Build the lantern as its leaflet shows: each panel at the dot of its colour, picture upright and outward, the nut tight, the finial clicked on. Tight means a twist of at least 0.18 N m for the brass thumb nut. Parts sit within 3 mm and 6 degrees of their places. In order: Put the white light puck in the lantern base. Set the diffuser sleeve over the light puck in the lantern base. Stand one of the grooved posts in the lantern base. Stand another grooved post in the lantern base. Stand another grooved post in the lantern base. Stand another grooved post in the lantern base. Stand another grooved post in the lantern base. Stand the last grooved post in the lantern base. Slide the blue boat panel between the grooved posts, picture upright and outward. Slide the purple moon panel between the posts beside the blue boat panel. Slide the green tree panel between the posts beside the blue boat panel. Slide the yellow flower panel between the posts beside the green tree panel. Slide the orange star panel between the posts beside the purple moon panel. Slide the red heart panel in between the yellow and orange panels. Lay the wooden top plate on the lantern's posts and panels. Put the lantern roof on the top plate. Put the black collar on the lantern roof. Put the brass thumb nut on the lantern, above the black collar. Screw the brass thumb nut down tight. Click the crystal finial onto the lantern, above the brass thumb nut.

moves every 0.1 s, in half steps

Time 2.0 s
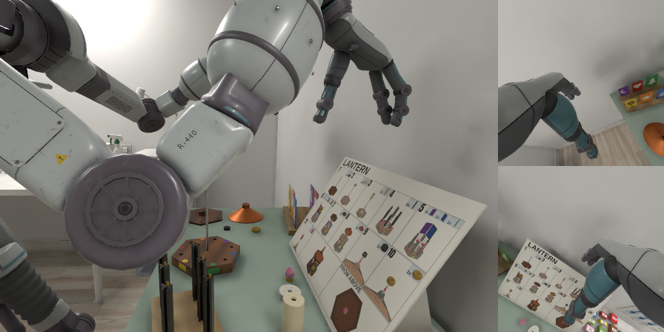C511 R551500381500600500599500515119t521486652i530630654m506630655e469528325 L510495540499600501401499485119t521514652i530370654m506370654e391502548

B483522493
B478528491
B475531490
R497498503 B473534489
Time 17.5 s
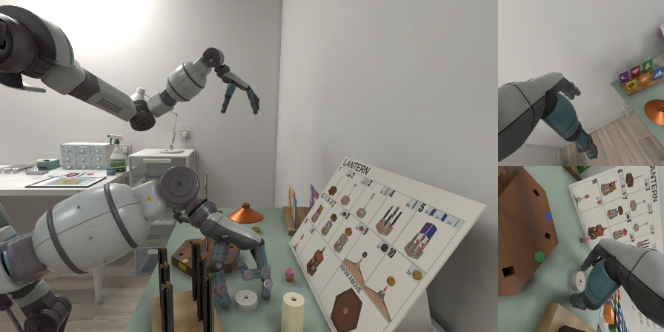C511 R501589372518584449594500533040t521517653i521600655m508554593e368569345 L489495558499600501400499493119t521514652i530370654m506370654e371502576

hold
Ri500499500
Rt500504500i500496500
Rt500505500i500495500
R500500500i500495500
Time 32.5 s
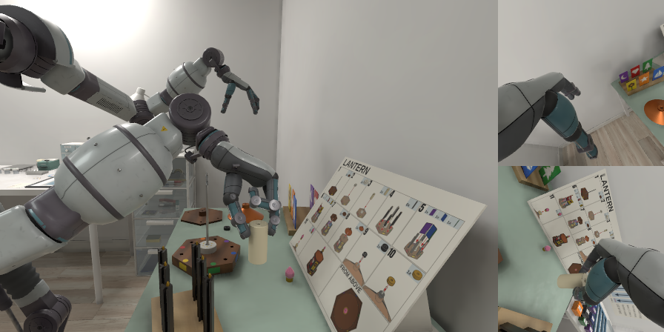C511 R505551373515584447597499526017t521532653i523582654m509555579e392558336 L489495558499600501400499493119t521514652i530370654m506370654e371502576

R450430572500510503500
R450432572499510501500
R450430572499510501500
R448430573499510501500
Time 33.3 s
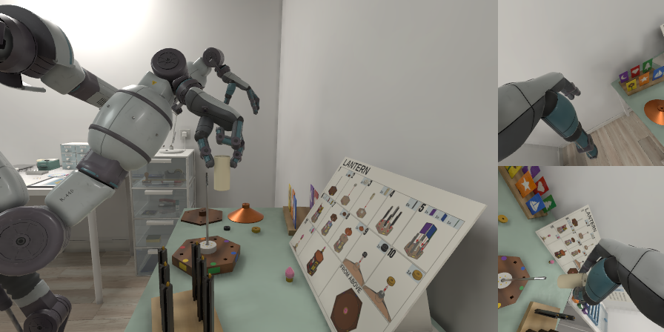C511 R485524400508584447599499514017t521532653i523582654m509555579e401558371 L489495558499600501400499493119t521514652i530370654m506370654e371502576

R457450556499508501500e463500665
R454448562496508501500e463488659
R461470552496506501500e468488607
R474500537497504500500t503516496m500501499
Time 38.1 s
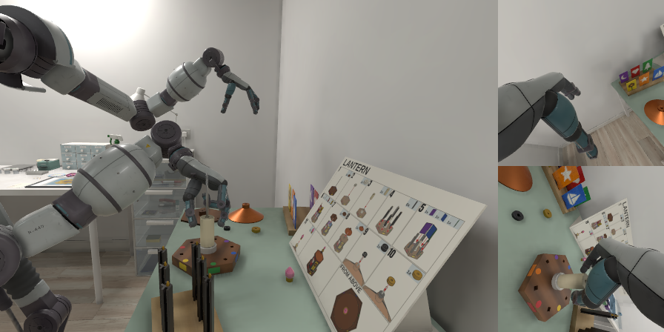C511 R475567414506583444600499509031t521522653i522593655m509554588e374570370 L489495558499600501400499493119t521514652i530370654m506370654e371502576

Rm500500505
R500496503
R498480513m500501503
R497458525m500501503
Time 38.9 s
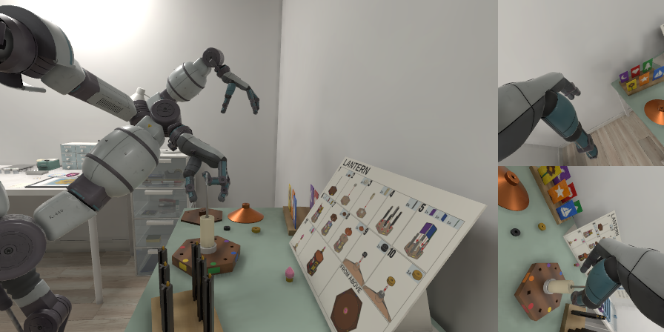C511 R474553421507583445599499511032t522521653i522594655m509554593e381567377 L489495559499600501400499493119t521514652i530370654m506370654e371502576

hold
hold
Ri500501500
Rt500497501i501506501m499500505
Rt500486502i504517502m499502524
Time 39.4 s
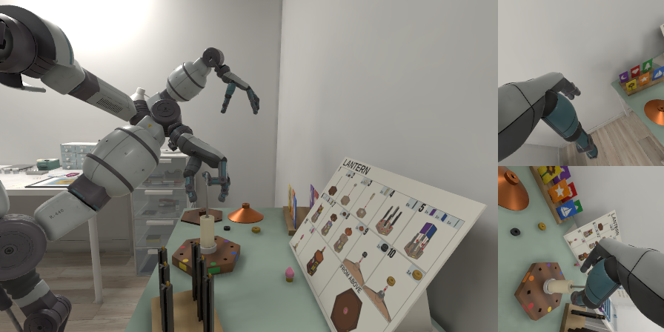C511 R474553421507583445599499511034t521520653i522596655m508554594e382567378 L489495558499600501400499493119t521514652i530370654m506370654e371502576

Rt500475501i505527500m498528550
Rt500473499i508524499m500567553
Rt500481497i507514498m502563532
Rt500489497i506508498m503540508
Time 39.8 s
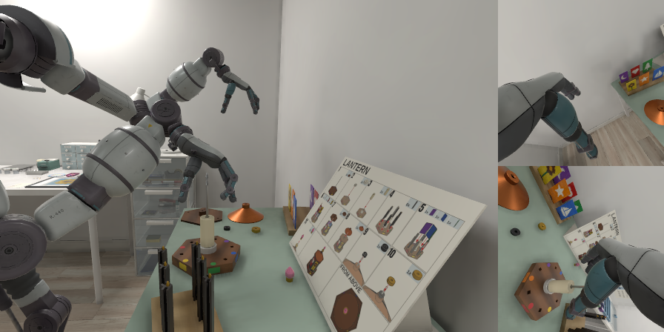C511 R474553421507583445599499511106t521491653i530625655m508611655e382567378 L489495558499600501400499493119t521514652i530370654m506370654e371502576

Rt500495499m501519500
hold
Rm500506500
Rt500503501i500499501m500501500
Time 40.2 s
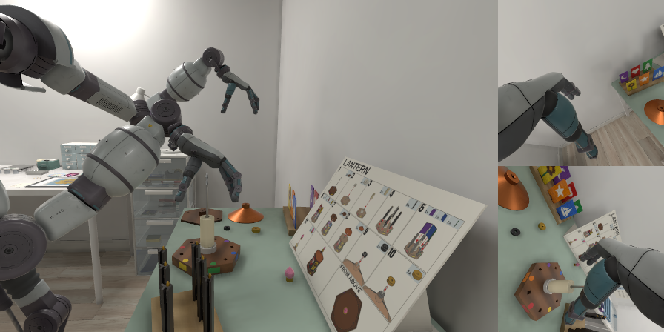C511 R474553421507583445599499511119t521486652i533629654m509629655e382567378 L489495558499600501400499493119t521514652i530370654m506370654e371502576

R500496494t500509502i500493501m500496500
R500492489501498501500t500512501i500489501m500492500
R500490483503496500500t500512501i500490500m500490500
R500492480t500510500m500490500
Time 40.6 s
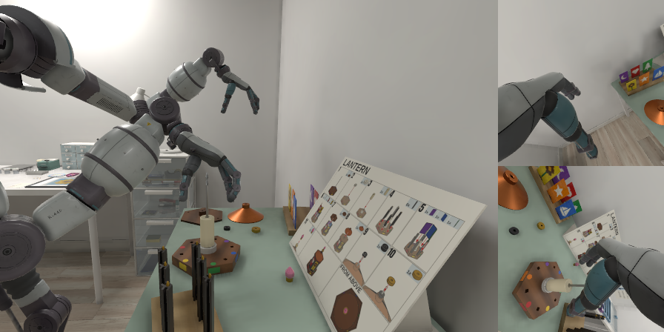C511 R475551419508583445599499513100t522499654i533617656m509622655e381567376 L489495559499600501400499493119t521514652i530370654m506370654e371502576

R500492480500496500500t500510500i501495499m500490500
R500490480t500510500i501493500m500489500
R502488479501496501500t500510500i500490500m500489500
R502488473503496500500t500509500i500490500m500489500
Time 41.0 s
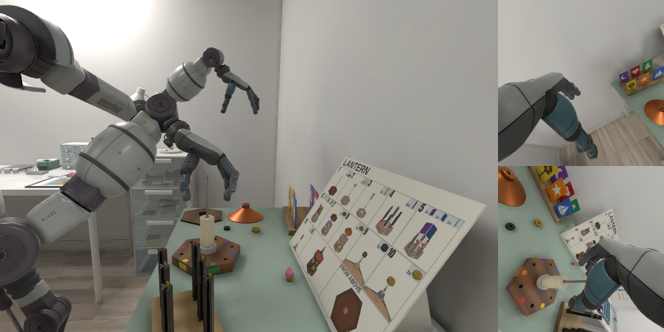C511 R475549415509584446599499515077t521511654i534609655m509608655e381567373 L489495559499600501400499493119t521514652i530370654m506370654e371502576

R502486470503496500500t500508500i500490500m500489500
R500488469501494501500t500508500i500490500m500489500
R500486469501494501500t500508500i500489500m500489500
R502486467501496501500t500508500i500489500m500490500
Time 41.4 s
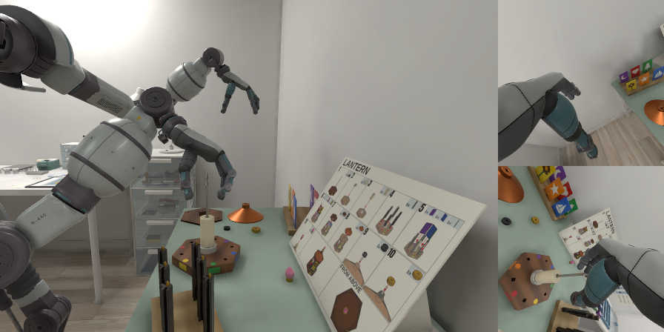C511 R475546408511585448598499519053t521521654i534595655m509594655e381568369 L489495558499600501400500493119t521514652i530370654m506370654e371502576

R502486467500496500500t500509500i500489500m500490500
R502490467501494499500t500510500i500489500m500489500e502500467
R502494465503494500500t500511500m500489500e497500466
R502496465501494501500t500510500i500494500m500494500
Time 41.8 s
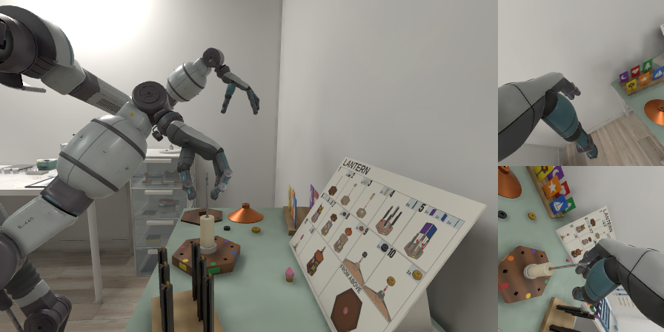C511 R475544402513585449597499523028t522533654i534582655m509580655e381568363 L489495559499600501400499493119t521514652i530370654m506370654e371502576

R502496465501494501500t500505499i500495499m500497499
R502498465501494501500i500497499m500498499
R500498466503494500500t500504499i499496499m500497499
R502500465503496500500t500501500i500499500m501500500
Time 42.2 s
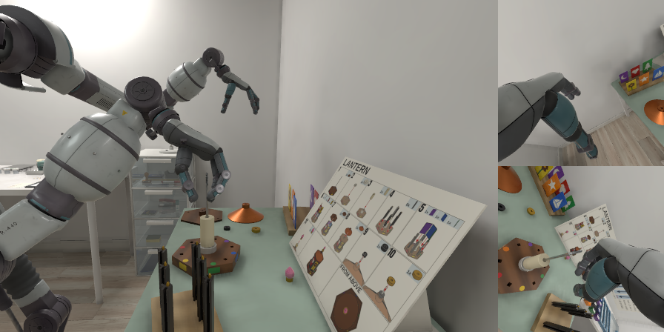C511 R475543394514586451596500528017t522539653i534577654m509576654e379568357 L489495559499600501400499493119t521514652i530370654m506370654e371502576

R502502465501496501500t500502500m500499500e496496456
R502502465500494500500t500507498i500497499m500497499e499492448
R502504465500494500500t500499500i500501500m500501500e493494453
R502506465501494501500m500502501e488500465
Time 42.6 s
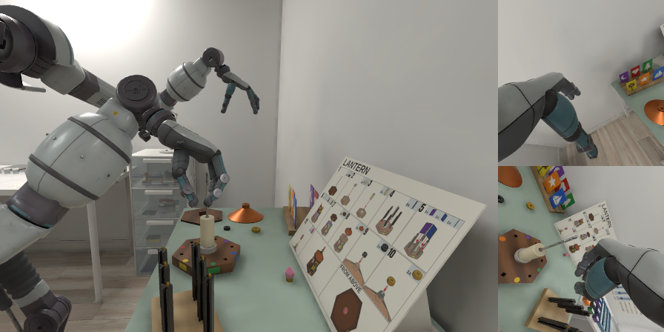C511 R476544387516586452595500531011t522543652i533575654m509574653e378567347 L489495558499600501400499493119t521514652i530370654m506370654e371502576

R502504465503494500500i500502501e486500469
R500506466503496500500e485500470
R500506466501496501500e483498472
R502506467501494501500
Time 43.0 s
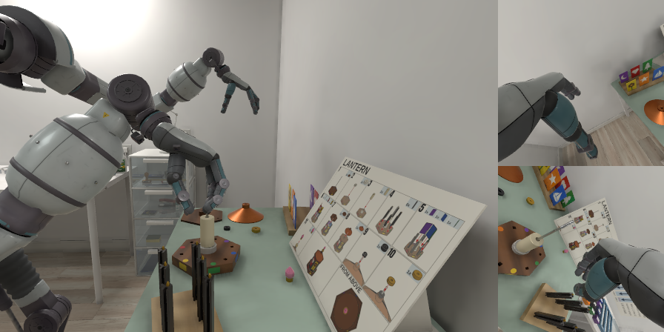C511 R476545380517587454594500535017t522539653i534577655m509577655e375567341 L489495559499600501400500493119t521514652i530370654m506370654e371502577

R502506467501494501500
R502510467501496501500
R502508467503496500500
R502508470503496500500
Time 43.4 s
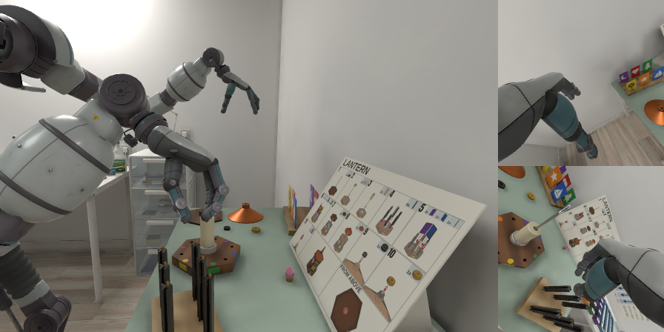C511 R476547373518588456592500538017t522539653i534577655m509577655e371566336 L489495559499600501400499493119t521514652i530370654m506370654e371502576

R500508477500496500500
R500512486500498500500
R500514492
R500514494500498500500
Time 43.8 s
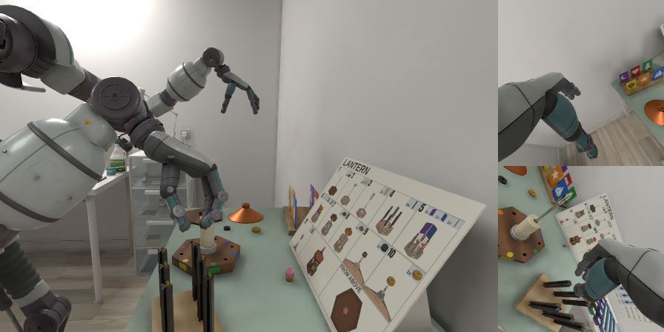C511 R476549370519588457592500540017t522539653i534577655m509577655e368566332 L489495558499600501400499493119t521514652i530370654m506370654e371502576

R500514494
R500516494
R500512494
hold
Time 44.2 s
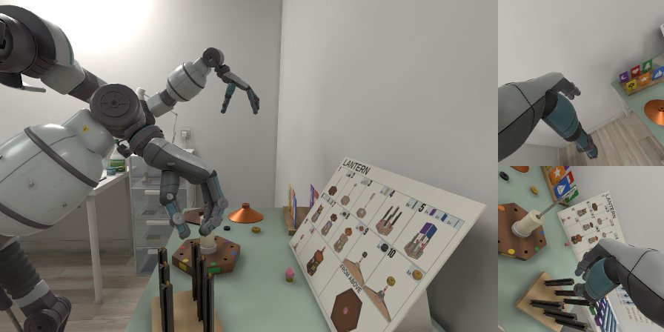C511 R476552369519588457591500541017t522539653i534577655m509577655e365566331 L489495558499600501400499493119t521514652i530370654m506370654e371502576

hold
R500504500
R500524500
R500546500
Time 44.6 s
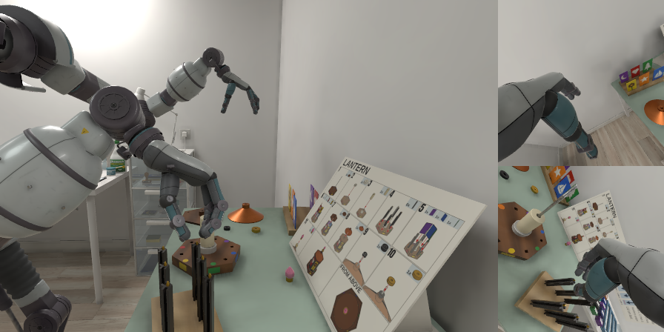C511 R476553369519588457591500541017t522539653i534577655m509577655e364566331 L489495559499600501400499493119t521514652i530370654m506370654e371502576

R499554501
R499548501
R500528500500498500500
hold
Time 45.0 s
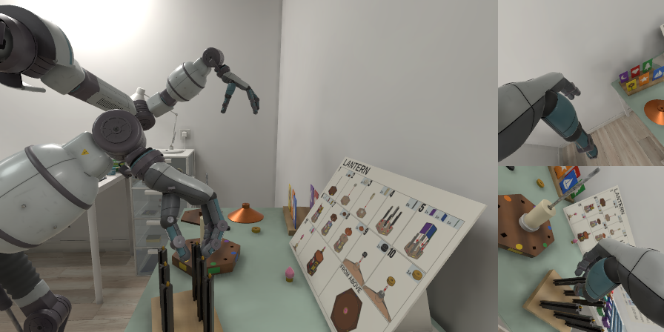C511 R476563369519588457591500541017t522539653i534577655m509577655e358568330 L489495558499600501400499493119t521514652i530370654m506370654e371502576

R500502500
Rt500501500i500498500m500498500
Rt500504500i500495500m500495500
Ri500495500m500495500
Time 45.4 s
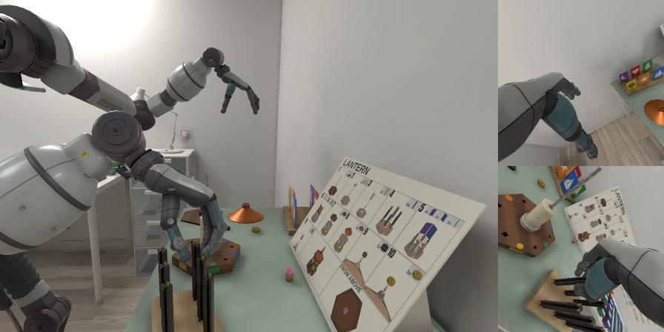C511 R476563369519588457591500541014t522540653i534575655m509575655e358568330 L489495558499600501400499493119t521514652i530370654m506370654e371502576

Rt500504500i500495500m500494500
Rt500503501i500495500m500494500
Rt500499501i500499500m500494500
Rt500503499i500498499m500499499
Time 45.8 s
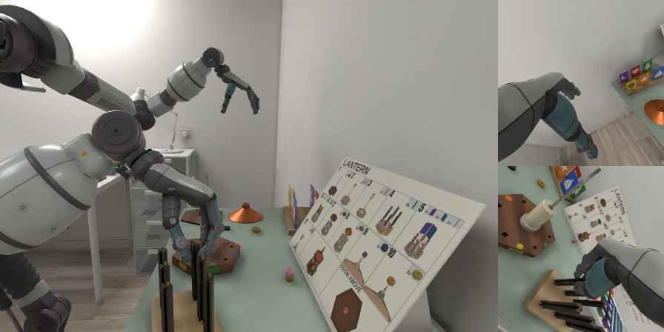C511 R476563369519588457591500541007t522542654i534570655m509569655e358567330 L489495558499600501400499493119t521514652i530370654m506370654e371502576

R500500500t501511496i499496498m500497497
Rt501516495i499494498m499496497
Rt501514496m499494497
Rt501514496i498492498m499493497
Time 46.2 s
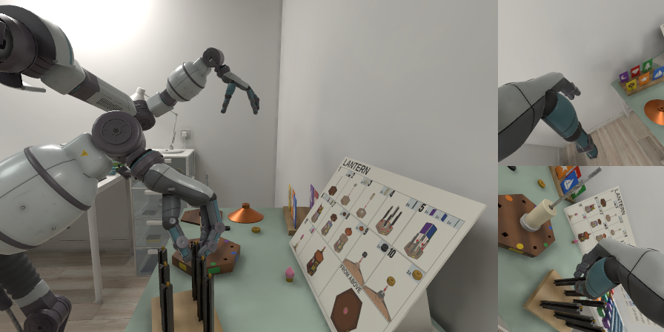C511 R476563369519588457591500541005t522545653i534570655m509569655e358568330 L489495558499600501400499493119t521514652i530370654m506370654e371502576

hold
Ri498492497
Rt501515495m500493497
hold
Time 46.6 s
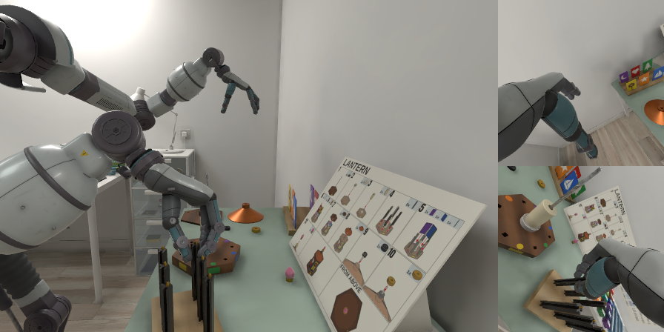C511 R476563369519588457591500541004t521544653i533569655m509569654e358568330 L489495558499600501400499493119t521514652i530370654m506370654e371502576

R500498500i499492497
R499482501500494500500
R497466506500488500500
R494466508500476500500
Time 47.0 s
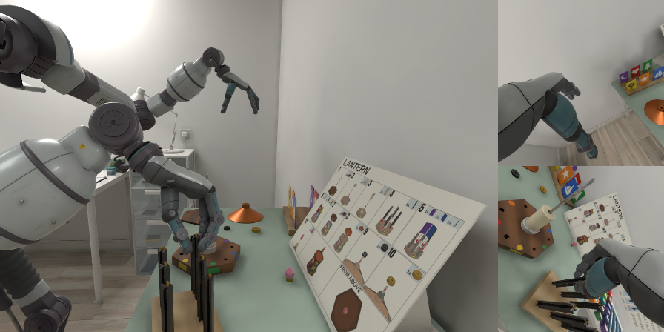C511 R476559370522588458588500547004t521545653i534569654m509569655e360567329 L489495559499600501400499493119t521514652i530370654m506370654e371502576

R491480511500466500500
R491490511501462501500
R491492511503460500500
R490494513503460500500
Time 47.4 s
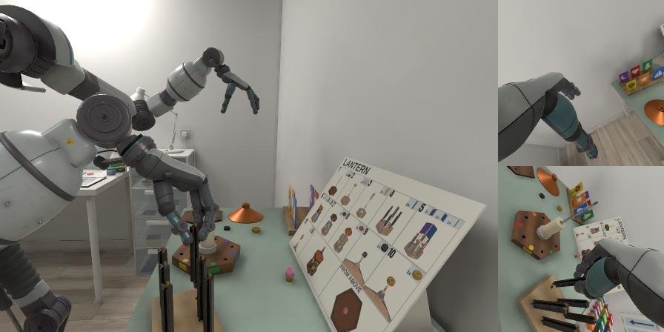C511 R474556373533588466572500569004t521545653i534569654m509569655e360563319 L489495558499600501400499493119t521514652i530370654m506370654e371502576

R490496513501460501500
R491498514501460501500
R493498513503460500500
R493498513503460500500e502474456
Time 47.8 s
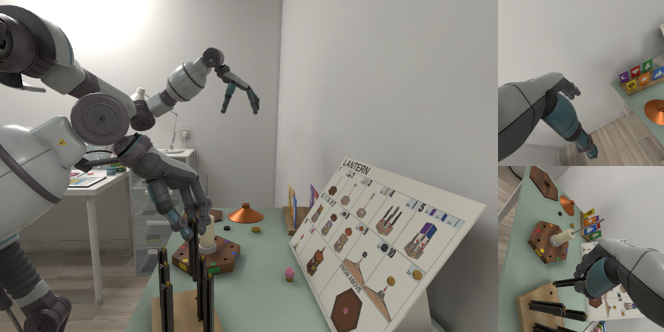C511 R473555376541588477549500587004t521545653i534569654m509569655e360557308 L489495559499600501400499493119t521514652i530370654m506370654e371502576

R493498513503460500500
R493498513501460501500t502516494
R493498513501460501500
R493498513501460501500
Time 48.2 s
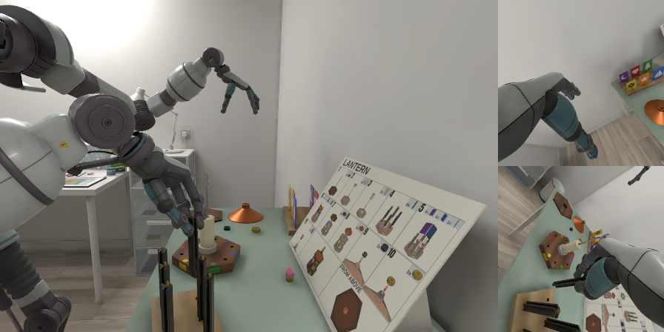C511 R471555380545589490523500597004t522545653i534569654m509569655e362551299 L489495558499600501400499493119t521514652i530370654m506370654e371502576

R493498513501460501500e519474473
R494498514501460501500e521478479
R494500514501460501500e524478482
R494498514501460501500e530480485
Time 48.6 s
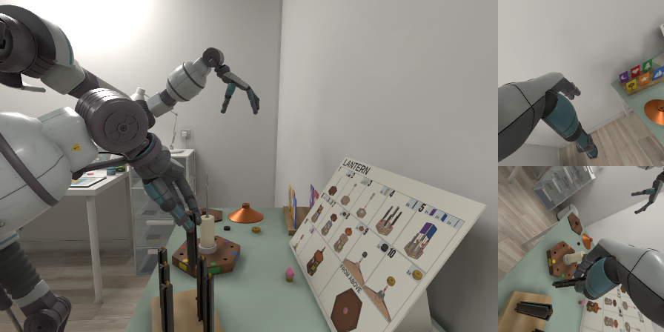C511 R470554383546589503494499600004t522545653i534569654m509569655e366545294 L489495558499600501400499493119t521514652i530370654m506370654e371502576

R494498514501460501500e531482489
R494500514501460501500e534484495
R494498514501460501500e534486500
R494498514501460501500
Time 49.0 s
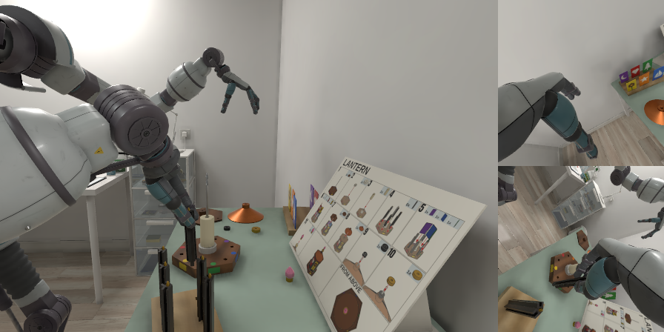C511 R468554386543589517466498594004t522545653i534569654m509569655e373542292 L489494558499600501400499493119t521514652i530370654m506370654e371502576

R496498516500460500500
R496500516499460501500
R496500516499460501500
R494500514500460503500
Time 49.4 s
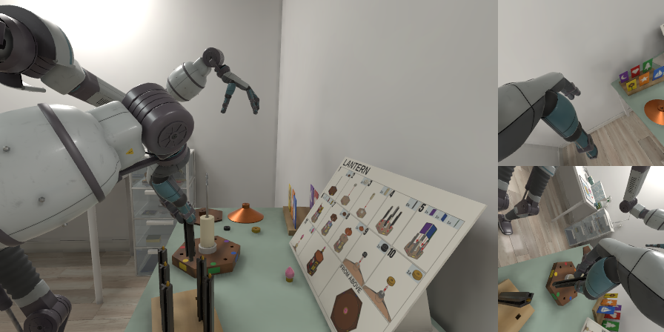C511 R467554390536589528441499580004t522545653i534569654m509569655e381540294 L489495558499600501400499493119t521514652i530370654m506370654e371502576

R496500516500460503500
R496498516499460501500t502515495m499492496
R496498516499460501500
R496498516499460501500
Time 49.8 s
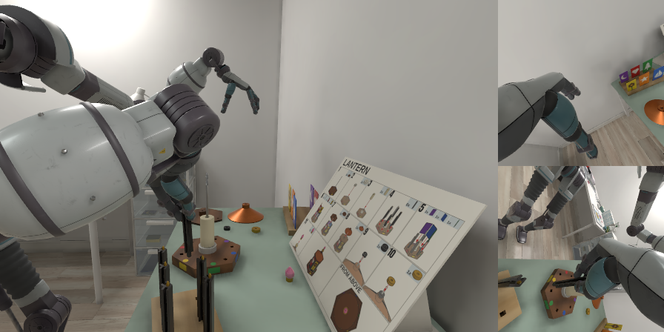C511 R465554393526589538420498560004t522545653i534569654m509569654e390538298 L489495558499600501400499493119t521514652i530370654m506370654e371502576

R497500517499462501500
R496500518499462501500
R496500518499460501500e552468510
R496498518500460500500e559446495
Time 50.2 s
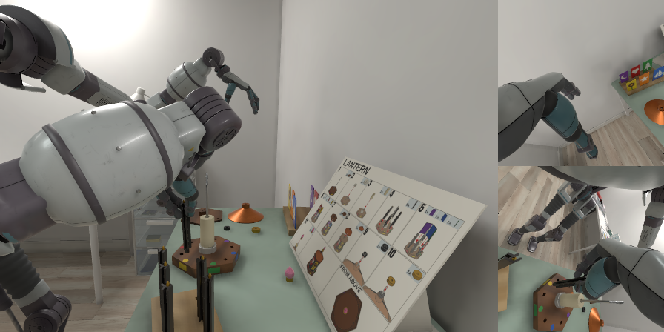C511 R464554397514589543406498534004t522545653i534569654m509569654e400534302 L489495559499600501400499493119t521514652i530370654m506370654e371502576

R498498516500460500500e561438491
R496500516499460501500e561440499
R497498517499460501500e561440505
R496496518499462501500e559440509
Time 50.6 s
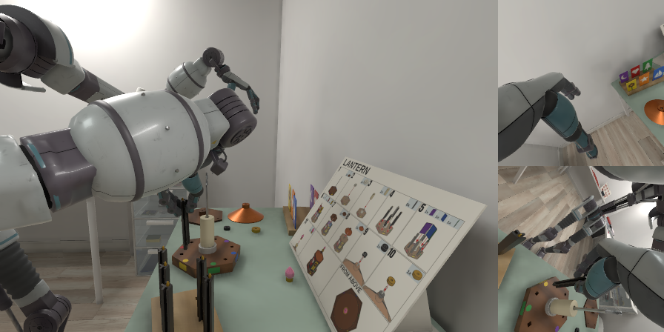C511 R462553400500589545400497506004t522545653i534569654m509569654e413522302 L489494558499600501400499493119t521514652i530370654m506370654e371502576

R496498518499462501500e558442513
R496500518499460499500e556442517
R496498518499460499500e556442523
R496502518499462501500e551450529
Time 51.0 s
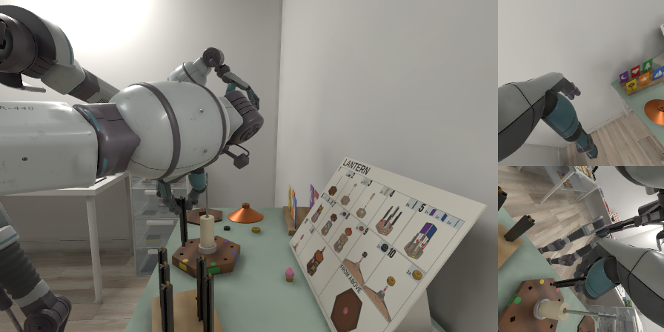C511 R461553403489589544402497481004t522545653i534569654m509569654e425509305 L489495558499600501400499493119t521514652i530370654m506370654e371502576

R496506516499464501500e545460532
R498514513500472500500e532472527
R497520508499480499500e520484520
R499514504e510492510
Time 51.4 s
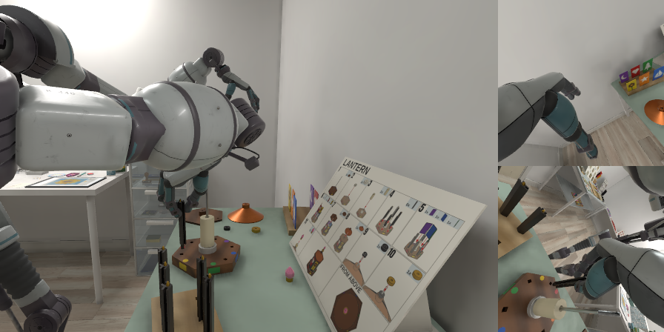C511 R460557406479589540408496460004t522545653i534569654m509569654e432503311 L489495559499600501400499493119t521514652i530370654m506370654e371502576

hold
hold
R500500500
hold
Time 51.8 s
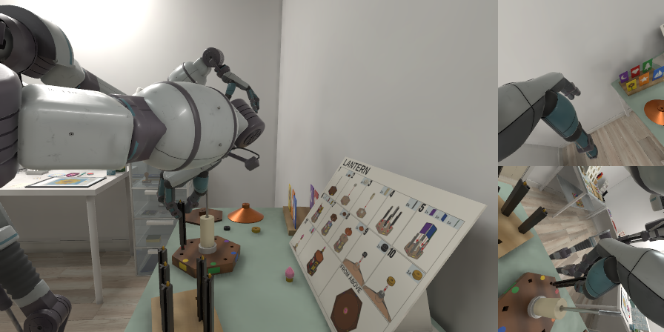C511 R460557406480590540408497461004t522545653i534569654m509569654e432503311 L489495558499600501400499493119t521514652i530370654m506370654e371502576

R500504500497500503500e506494503
R501506499496500504500e510486504
R501508499e508482503
R500506500499500501500e506484500
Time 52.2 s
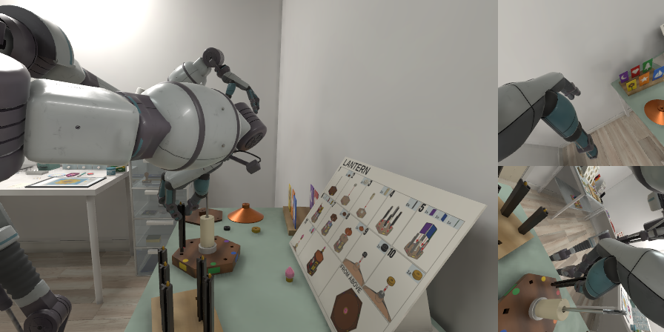C511 R460558406478590538408494461004t522545653i534569654m509569654e434501311 L489494559499600501400500493119t521514652i530370654m506370654e371502576

Re504490499
hold
R500500500
hold
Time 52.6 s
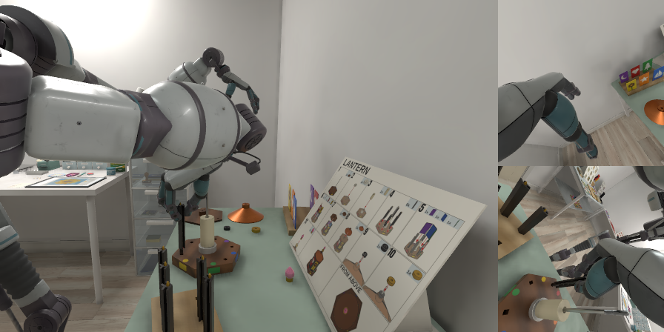C511 R460559406478590538408494461004t522545653i534569654m509569654e434499311 L489495558499600501400499493119t521514652i530370654m506370654e371502576

hold
hold
R503502500499502499500
R503504500
R500508500
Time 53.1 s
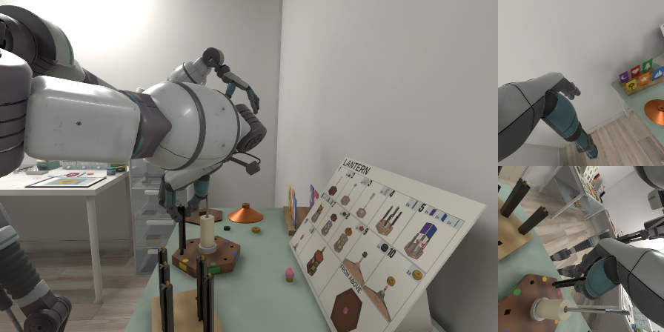C511 R460559406479590537408494462004t522545653i534569654m509569654e434500311 L489495558499600501400499493119t521514652i530370654m506370654e371502576

R500512500
R500514500
Rt503515495i498491497m500493497
hold
